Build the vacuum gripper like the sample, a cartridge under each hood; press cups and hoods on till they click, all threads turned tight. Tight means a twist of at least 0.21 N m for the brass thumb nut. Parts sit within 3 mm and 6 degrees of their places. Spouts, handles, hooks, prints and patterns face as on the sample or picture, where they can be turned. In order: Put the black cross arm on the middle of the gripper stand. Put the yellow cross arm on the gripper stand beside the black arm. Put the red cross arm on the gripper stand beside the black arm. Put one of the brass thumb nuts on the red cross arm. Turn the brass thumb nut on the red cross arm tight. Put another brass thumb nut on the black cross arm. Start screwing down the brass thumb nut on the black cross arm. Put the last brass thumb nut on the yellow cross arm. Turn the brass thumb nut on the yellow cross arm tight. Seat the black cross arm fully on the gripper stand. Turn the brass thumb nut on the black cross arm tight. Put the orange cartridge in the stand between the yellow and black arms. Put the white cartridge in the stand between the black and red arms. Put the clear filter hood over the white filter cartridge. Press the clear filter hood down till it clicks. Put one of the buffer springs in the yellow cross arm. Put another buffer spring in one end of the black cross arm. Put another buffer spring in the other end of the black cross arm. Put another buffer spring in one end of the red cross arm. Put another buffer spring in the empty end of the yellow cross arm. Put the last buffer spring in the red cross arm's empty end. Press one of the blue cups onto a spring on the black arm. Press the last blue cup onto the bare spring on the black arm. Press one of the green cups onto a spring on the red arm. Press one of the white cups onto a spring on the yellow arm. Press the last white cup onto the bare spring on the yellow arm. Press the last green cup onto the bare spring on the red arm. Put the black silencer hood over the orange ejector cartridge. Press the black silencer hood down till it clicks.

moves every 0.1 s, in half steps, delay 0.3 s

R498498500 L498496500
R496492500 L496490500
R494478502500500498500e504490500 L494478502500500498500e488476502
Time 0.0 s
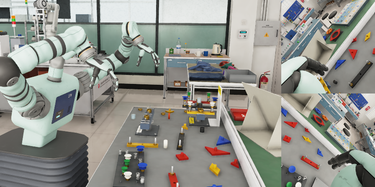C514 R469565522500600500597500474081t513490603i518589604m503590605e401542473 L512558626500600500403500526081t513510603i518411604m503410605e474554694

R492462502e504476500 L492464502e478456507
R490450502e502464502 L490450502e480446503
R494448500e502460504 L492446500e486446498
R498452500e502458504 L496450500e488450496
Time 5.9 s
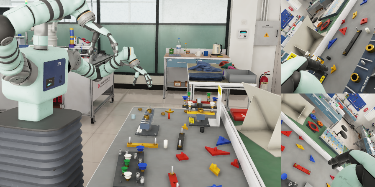C514 R470533522500600500596500474081t513490603i518589604m503590605e399512475 L505593671499600500409500542081t513510603i518411604m503410605e432586718

R516514522522504500500e512508500
R523522530530506501500e514510500
R529526539540510501500e518516498
R533530549550514503500e524522498
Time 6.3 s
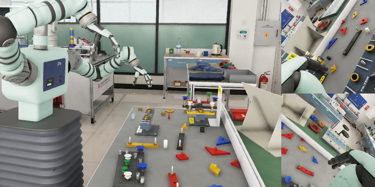C514 R472535525500600508596502473081t513490603i518589604m503590605e400513475 L505593672499600500409500542081t513510603i518411604m503410605e432586718

R535530557562518507500e526528495
R539528563572522513500e528530495
R543524567582530518500e530532497
R545518567593536524500e530542495
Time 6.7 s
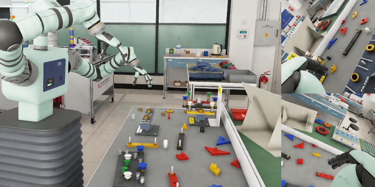C514 R480542537499589546592518466081t513490603i518589604m503590605e406518474 L505593672499600500409500542081t513510603i518411604m503410605e432586718

R551510561603542532500e534554495
R559500553613548542500e534560495
R567492537623554552500e534562499
R576490514633558561500e536570503
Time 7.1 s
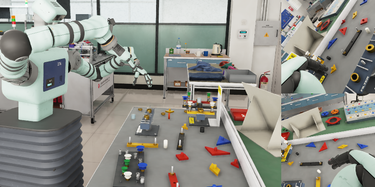C514 R491545554506540591576558470081t513490603i518589604m503590605e413526474 L505593672499600500409500542081t513510603i518411604m503410605e432586718

R586494486639558569500e532580503
R593506460648558575500
R597524436656558579500
R592544414664558579500e526600519
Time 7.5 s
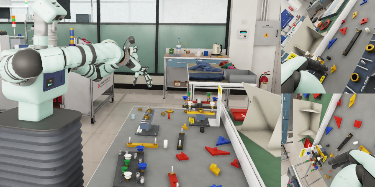C514 R507542558540468586541590514081t513490603i518589604m503590605e419537474 L505593672499600500409500542081t513510603i518411604m503410605e432586718

R580560400665560573500e523598526
R562572397665560563500e521592532
R542576399657562551500e521580538
R524568407643564541500e521566540
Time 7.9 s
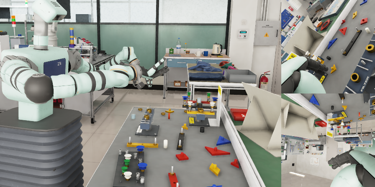C514 R532550537591462486524525594081t513490603i518589604m503590605e426561479 L505593671499600500409500542081t513510603i518411604m503410605e432586718

R506564418629566537500e523552542
R491560432615564534500e521540540
R479554448599560530500e521530538
R469550463585556530500e521522536
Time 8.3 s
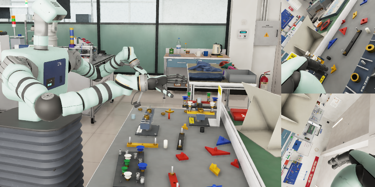C514 R538569515572538443569450553081t513490603i518589604m503590605e430576486 L505593672499600500409500542081t513510603i518411604m503410605e432586718

R464546477573550531500e519518534
R460540489561544531500e517514532
R460536497553538529500e517512528
R462530501543530527500e512510524
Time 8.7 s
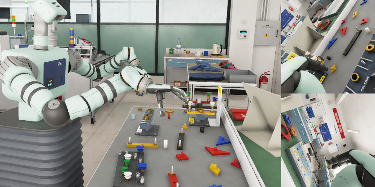C514 R533581508540582458588452491081t513490603i518589604m503590605e433580492 L505593672499600500409500542081t513510603i518411604m503410605e432586718

R466522503535524525500e510508522
R470516505526520521500
R476512504520514516500
R482508502514510512500
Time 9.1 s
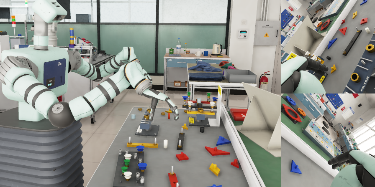C514 R523591508510599488587485453081t513490603i518589604m503590605e436584498 L505593672499600500409500542081t513510603i518411604m503410605e432586718

R488504502508506508500
R492498500
hold
R496498498500500500500
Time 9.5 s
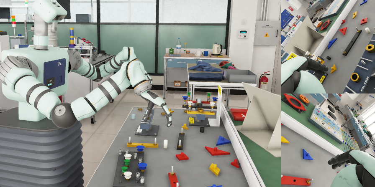C514 R519593510500600499584499445081t513490603i518589604m503590605e437585501 L505593672499600500409500542081t513510603i518411604m503410605e432586718

hold
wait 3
R496494498
R494492498
hold
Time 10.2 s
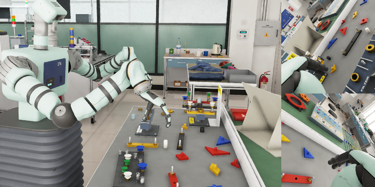C514 R519594510500600500583500445081t513490603i518589604m503590605e437586501 L505593672499600500409500542081t513510603i518411604m503410605e432586718

hold
R498498498
hold
Ri501500500
Ri502500500m501500500
Rm502500500
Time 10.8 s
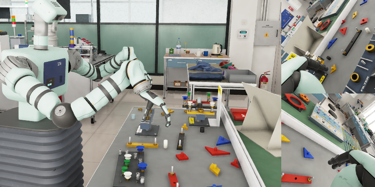C514 R518593510500600500583500445081t513490603i518589604m503590605e437585501 L505593672499600500409500542081t513510603i518411604m503410605e432586718

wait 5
B501504507
B504513520
B506523536
B508532550
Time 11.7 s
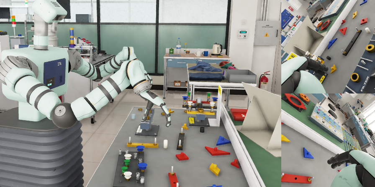C514 R519593511500600500584500446081t513490603i520589604m505590605e438585502 L504593673499600500409500542081t513510603i518411604m503410605e431586719

B509538560
B510542566
L494496501500500498500 B510543568
B509541564
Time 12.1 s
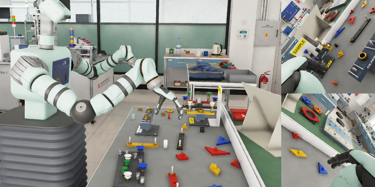C514 R537593544500600500591500458081t513490603i520589604m505590605e458585523 L499593701499600500404499528081t513510603i518411604m503410605e420586737

L495494495 B508536556
B507529545
B505519531
B502509514
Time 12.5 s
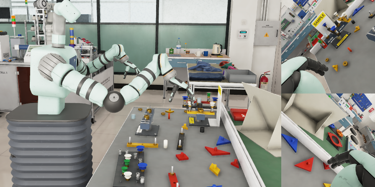C514 R552593592500600499597500476081t513490603i520589604m505590605e479586556 L484593740500600499400500509081t513510603i518411604m503410605e400586758

hold
hold
hold
hold
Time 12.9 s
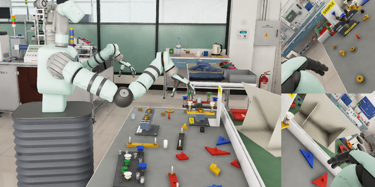C514 R555593607500600499598500482081t513490603i520589604m505590605e484586566 L479593750500600500400500503081t513510603i518411604m503410605e393585764

hold
hold
hold
hold
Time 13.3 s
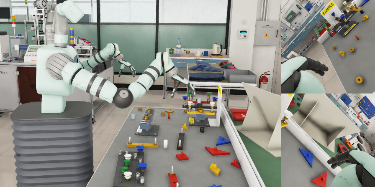C514 R555593606500600500598500482081t513490603i520589604m505590605e484585566 L479593749500600500400500503081t513510603i518411604m503410605e393586763

hold
E499500
E486501
E458502
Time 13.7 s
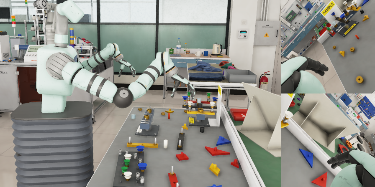C514 R555593606500600500598500482081t513490603i520589604m505590605e484585566 L479593749500600500400500503081t513510603i518411604m503410605e393586764

E425504
E398506
E386507
E393507
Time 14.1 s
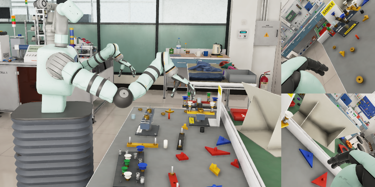C514 R555593606500600500598500482081t513490603i520589604m505590605e484585566 L479593750500600500400500503081t513510603i518411604m503410605e394586764

E419505
hold
hold
hold
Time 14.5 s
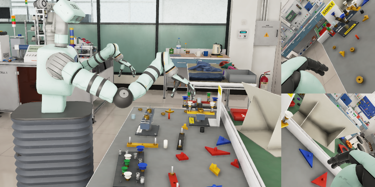C514 R555593606500600500598500482081t513490603i520589604m505590605e484585566 L479593749500600500400500503081t513510603i518411604m503410605e393586764

hold
hold
hold
hold
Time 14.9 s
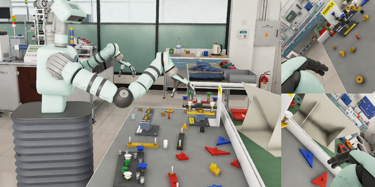C514 R555593606500600500598500482081t513490603i520589604m505590605e484585566 L479593749500600500400500503081t513510603i518411604m503410605e393586764

R497516497t500504501i500493501m500496500
R499540496t500509501i500487501m500490500
R500568494t500511501i500486501m500488500
R500590494t500512500i500495500m500488500
R498600494t500504500i500496500m500495500
R498600494t500505500m500495500
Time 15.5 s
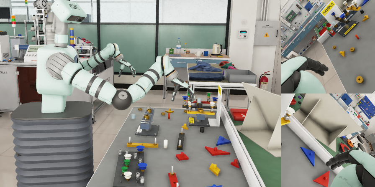C514 R555602606500600499598500482070t513497605i520578605m505582605e481589564 L479593749500600500400500503081t513510603i518411604m503410605e394586764

R500598494t500511500i500493500m500494500
R500592494t500502500i500499500m500498500
R499568496502500499500t500511500i500495500m500495500
R497540497t500496500i500502500m500502500
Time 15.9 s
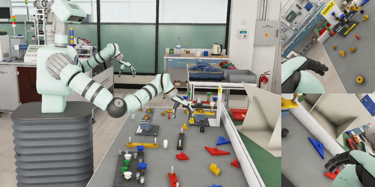C514 R555625605500600499598500482056t513505605i520573605m505574605e476597562 L479593749500600500400500503081t513510603i518411604m503410605e394586764

R497518497e499500496
hold
Rm500501500
hold
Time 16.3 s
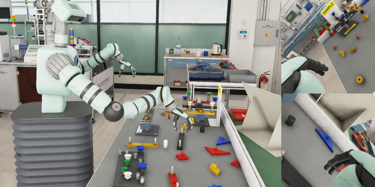C514 R555636604500600500598500482052t513508605i520572606m505573605e474600562 L479593749500600500400500503081t513510603i518411604m503410605e394586764

R498500499t500502500i500498500m500497500
R498516501t500504500i500496500m500495500
R498532501m500495500
R498540499t500504500i500496500m500495500
R498544499t500504500i500496500m500495500
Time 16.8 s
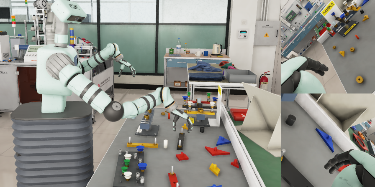C514 R555637604500600500598500482054t513506605i520572606m505572605e474600562 L479593749500600500400500503081t513510603i518411604m503410605e394586764

R498538499t500504500i500496500m500495500
R498528499t500504500i500495500m500495500
R498512499t500504500i500495500m500495500
Rt500504500i500495500m500495500
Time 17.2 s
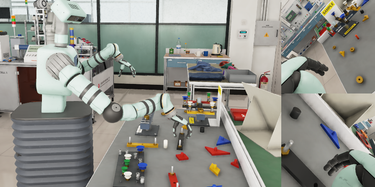C514 R555646605500600500598500482044t513510605i520567606m505566605e472602563 L479593749500600500400500503081t513510603i518411604m503410605e394586764

Rt500504500i500494500m500495500
Rt500505500i500494500m500495500
Rt500505500i500494500m500495500
Rt500505500i500494500m500495500
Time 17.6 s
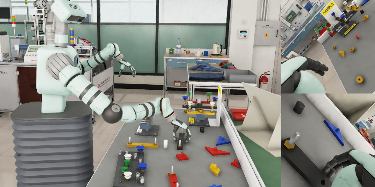C514 R555649605500600500598500482034t513515605i520562606m505560605e472602564 L479593749500600500400500503081t513510603i518411604m503410605e394586764

Rt500505500i500498500m500500499
Rt500506499i500497499m500497499
Rt501516496i499492497m500493497
R499494498t502524492i498487496m500488496
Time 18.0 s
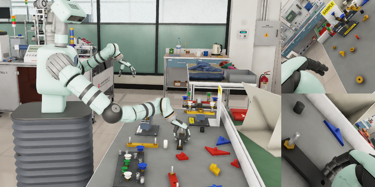C514 R555649605500600500598500482025t513519605i520556606m505557605e472602564 L479593749500600500400500503081t513510603i518411604m503410605e394586764

R499476498t502525491i498486496m499487495
R498456501500498500500t502526491i498485496m499486495
R500448513500484500500i499485495
R503448524500470500500
R502450533500464500500
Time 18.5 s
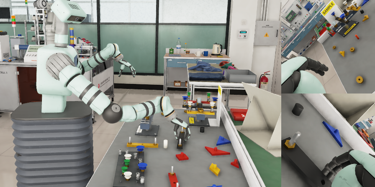C514 R555645605500600500598500483022t513521605i519556606m505556605e472602563 L479593749500600500400500503081t513510603i518411604m503410605e394586764

R495454539502464499500e517476495
R489458541502464499500
R485458540500462500500
R479460540500462500500
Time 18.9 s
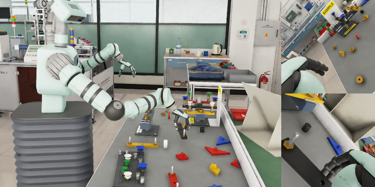C514 R556635612500600500600500508022t513520605i521555605m505555606e476597562 L479593749500600500400500503081t513510603i518411604m503410605e393586764

R474462537502462499500
R471464536502464499500
R467466535502464499500
R462468532501462502500
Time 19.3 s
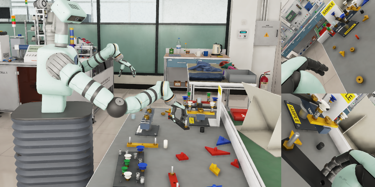C514 R552628620500600500595500533022t513520605i521555605m505555606e477595561 L479593749500600500400500503081t513510603i518411604m503410605e393586764

R459470531501462502500
R457472532502462499500
R454474528502464499500
R452476527500464500500t503527490
